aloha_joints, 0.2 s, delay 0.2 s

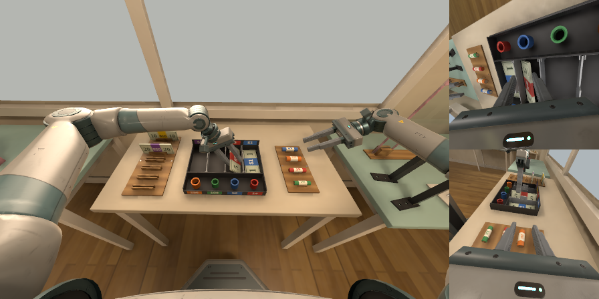R joints 60 65 -64 78 -41 79 -88, 600 -366 121, 1 87 -50, 100 -1 0, 44. L joints 82 28 -93 108 87 -57 77, 554 -41 64, 0 -49 -87, 2 87 -49, 44. Torso joints 677. Base. Head 0 47. Camera 136 -2 582, 68 0 -73, 0 -100 0
[1.437, 0.490, -1.618, 1.877, 1.526, -0.992, 1.340, 0.35, 1.055, 1.135, -1.122, 1.353, -0.717, 1.370, -1.542, 0.34, 0.677, 0.000, 0.000, 0.000, 0.002, 0.814]

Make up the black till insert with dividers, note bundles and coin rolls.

[1.504, 0.393, -1.686, 1.829, 1.521, -1.114, 1.413, 0.34, 1.051, 1.134, -1.123, 1.350, -0.717, 1.369, -1.547, 0.34, 0.680, 0.000, 0.000, 0.000, 0.002, 0.814]
